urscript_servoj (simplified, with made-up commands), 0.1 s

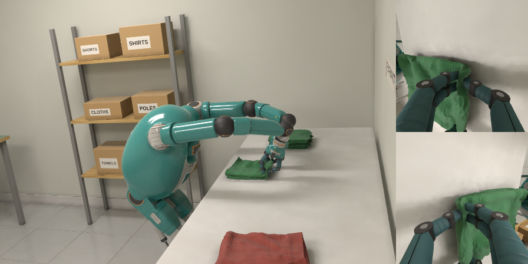R joints 127 35 -104 55 -49 95 40, 548 -76 37, -42 -1 -91, -91 -1 42, 3, tips 0 -9 142, 12 11 145, -12 12 146. L joints 117 35 -81 56 -67 103 48, 544 63 37, -42 1 -91, 91 0 -42, 2, tips 0 9 142, 12 -10 145, -12 -10 145. Torso joints 360. Base. Camera 962 -1961 809, -35 90 -27, 94 34 -11
right: servoj([2.2110, 0.6139, -1.8218, 0.9618, -0.8518, 1.6500, 0.6908])
right: rq_move(248)
right: set_thumb([0.000, -0.009, 0.142])
right: set_index([0.012, 0.011, 0.145])
right: set_middle([-0.012, 0.012, 0.146])
left: servoj([2.0391, 0.6046, -1.4114, 0.9771, -1.1746, 1.8002, 0.8393])
left: rq_move(250)
left: set_thumb([0.000, 0.009, 0.142])
left: set_index([0.012, -0.010, 0.145])
left: set_middle([-0.012, -0.010, 0.145])
set_torso([0.360])
set_base([0.000, 0.000, 0.0000])

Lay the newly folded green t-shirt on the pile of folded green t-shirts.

right: servoj([2.2465, 0.6537, -1.8137, 1.0298, -0.8532, 1.6389, 0.7242])
right: rq_move(255)
right: set_thumb([0.000, 0.011, 0.131])
right: set_index([0.012, -0.005, 0.138])
right: set_middle([-0.012, -0.006, 0.137])
left: servoj([2.0634, 0.6374, -1.3996, 1.0350, -1.1698, 1.7994, 0.8749])
left: rq_move(255)
left: set_thumb([0.000, -0.010, 0.132])
left: set_index([0.012, 0.007, 0.137])
left: set_middle([-0.012, 0.006, 0.138])
